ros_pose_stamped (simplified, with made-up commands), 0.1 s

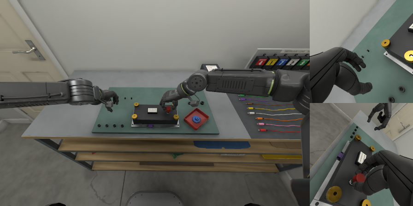R 485 -64 110, 0 0 -100, 19 98 0, 15, tips 12 25 104, 20 50 105, 5 54 105, -9 36 47, -18 35 43. L 485 196 129, 0 0 -100, -98 19 0, 34, tips 12 -16 104, 20 -62 105, 5 -63 105, -8 -34 56, -18 -33 50. Base. Head 0 49. Camera 132 1 556, 66 0 -75, 0 -100 0
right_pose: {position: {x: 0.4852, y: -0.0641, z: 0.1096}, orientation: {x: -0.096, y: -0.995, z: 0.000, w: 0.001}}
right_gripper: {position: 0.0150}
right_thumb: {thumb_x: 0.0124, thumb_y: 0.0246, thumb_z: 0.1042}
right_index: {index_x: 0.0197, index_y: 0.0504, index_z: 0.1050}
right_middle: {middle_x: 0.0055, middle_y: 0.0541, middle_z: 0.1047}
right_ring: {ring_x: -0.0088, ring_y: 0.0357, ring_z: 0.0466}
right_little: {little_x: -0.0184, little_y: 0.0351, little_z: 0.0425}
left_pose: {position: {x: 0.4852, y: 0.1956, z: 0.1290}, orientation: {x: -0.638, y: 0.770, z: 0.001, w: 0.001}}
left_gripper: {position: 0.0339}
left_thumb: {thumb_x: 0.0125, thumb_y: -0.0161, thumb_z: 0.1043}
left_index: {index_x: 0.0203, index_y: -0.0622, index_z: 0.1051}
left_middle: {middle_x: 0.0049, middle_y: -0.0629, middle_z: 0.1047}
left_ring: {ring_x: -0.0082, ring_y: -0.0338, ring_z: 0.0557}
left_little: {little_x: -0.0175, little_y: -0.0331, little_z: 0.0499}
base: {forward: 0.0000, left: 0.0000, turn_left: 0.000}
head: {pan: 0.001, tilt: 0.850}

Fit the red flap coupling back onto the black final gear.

right_pose: {position: {x: 0.4834, y: -0.0638, z: 0.1040}, orientation: {x: -0.096, y: -0.995, z: 0.001, w: 0.002}}
right_gripper: {position: 0.0000}
right_thumb: {thumb_x: 0.0164, thumb_y: 0.0446, thumb_z: 0.0972}
right_index: {index_x: 0.0178, index_y: 0.0405, index_z: 0.1012}
right_middle: {middle_x: 0.0051, middle_y: 0.0443, middle_z: 0.1008}
right_ring: {ring_x: -0.0090, ring_y: 0.0359, ring_z: 0.0463}
right_little: {little_x: -0.0178, little_y: 0.0343, little_z: 0.0432}
left_pose: {position: {x: 0.4853, y: 0.1955, z: 0.1290}, orientation: {x: -0.638, y: 0.770, z: 0.001, w: 0.001}}
left_gripper: {position: 0.0343}
left_thumb: {thumb_x: 0.0122, thumb_y: -0.0154, thumb_z: 0.1042}
left_index: {index_x: 0.0203, index_y: -0.0622, index_z: 0.1052}
left_middle: {middle_x: 0.0049, middle_y: -0.0629, middle_z: 0.1046}
left_ring: {ring_x: -0.0082, ring_y: -0.0338, ring_z: 0.0551}
left_little: {little_x: -0.0173, little_y: -0.0331, little_z: 0.0500}
base: {forward: 0.0000, left: -0.0001, turn_left: 0.000}
head: {pan: 0.000, tilt: 0.850}
